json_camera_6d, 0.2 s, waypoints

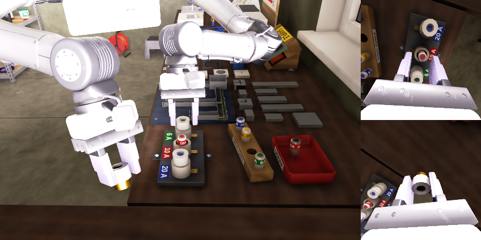R -97 80 451, 23 95 20, -72 31 -62, 34. L 8 -3 647, 4 98 19, -100 4 1, 37. Base. Camera 454, -4 -84 -53
{"right": {"position": [-0.097, 0.080, 0.451], "rotation": [0.651, 0.003, -0.759, -0.723, 0.309, -0.618], "gripper": 0.034}, "left": {"position": [0.008, -0.003, 0.647], "rotation": [-0.005, 0.194, -0.981, -0.999, 0.038, 0.012], "gripper": 0.037}, "base": [0.000, 0.000, 0.000]}

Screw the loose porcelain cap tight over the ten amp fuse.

{"right": {"position": [-0.095, 0.079, 0.454], "rotation": [0.657, 0.008, -0.754, -0.719, 0.309, -0.623], "gripper": 0.000}, "left": {"position": [0.040, -0.034, 0.655], "rotation": [0.065, 0.202, -0.977, -0.996, 0.076, -0.050], "gripper": 0.037}, "base": [0.000, 0.000, 0.000]}
